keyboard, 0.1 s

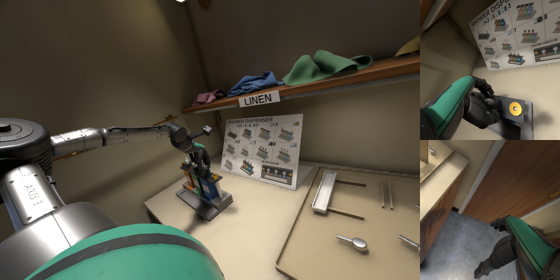R 372 346 -166, 0 100 0, 91 0 41, 96, tips 15 -12 123, 21 106 124, 4 106 125, -13 107 122, -28 104 102. L -100 277 588, 1 100 -1, -22 -1 -97, 40, tips 15 -19 124, 24 -74 125, 7 -75 125, -10 -40 65, -21 -39 58. Base. Head 67 9. Camera 439, -8 27 96, 96 27 0

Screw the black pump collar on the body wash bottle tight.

L> f1 q11 j1
